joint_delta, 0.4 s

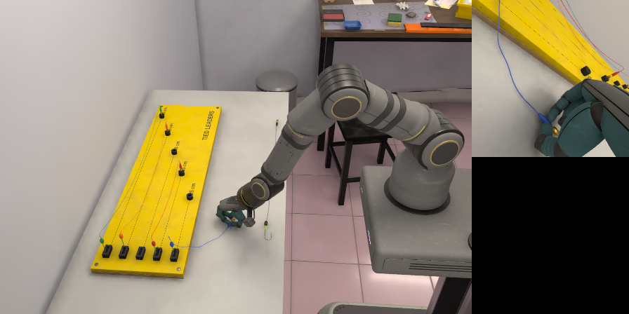R joints -18 49 -15 113 48 -15 -15, 512 -14 -3, -1 -4 -100, 91 -42 1, 0, tips 15 30 90, 16 46 91, 5 36 61. Torso joints 590. Base. Camera 376 853 935, 10 -77 -63, -99 -10 -4

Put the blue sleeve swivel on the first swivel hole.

R490485488509508510492501t501503499i500497500m500500495 B500500500
